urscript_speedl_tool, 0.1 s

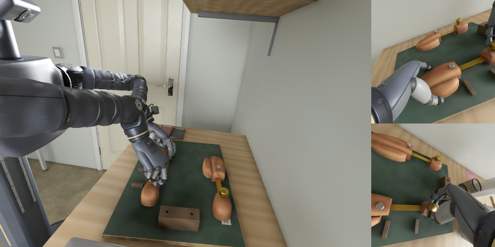R -71 381 430, -15 99 8, 87 17 -46, 18, tips 15 30 124, 24 61 124, 6 65 125, -10 40 59, -21 40 54. L -78 429 618, -1 94 -33, -100 0 3, 77, tips 15 -3 125, 24 -96 126, 6 -95 125, -10 -43 56, -22 -42 51. Base. Camera 461, 3 41 91, 100 -8 0

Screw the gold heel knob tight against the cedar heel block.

speedl(in_tool([0.000, 0.007, 0.001, 0.01, 0.30, 2.18]), a=5) # right
rq_move(249) # right
set_thumb([0.000, 0.000, 0.000]) # right
set_index([0.000, 0.000, 0.000]) # right
set_middle([0.000, 0.000, 0.000]) # right
set_ring([0.000, 0.000, 0.000]) # right
set_little([0.000, 0.000, 0.000]) # right
speedl(in_tool([0.000, 0.000, 0.000, 0.00, 0.00, 0.00]), a=5) # left
rq_move(90) # left
set_thumb([0.000, 0.000, 0.000]) # left
set_index([0.000, 0.000, 0.000]) # left
set_middle([0.000, 0.000, 0.000]) # left
set_ring([0.000, 0.000, 0.000]) # left
set_little([0.000, 0.000, 0.000]) # left
set_base([0.000, 0.000, 0.00])
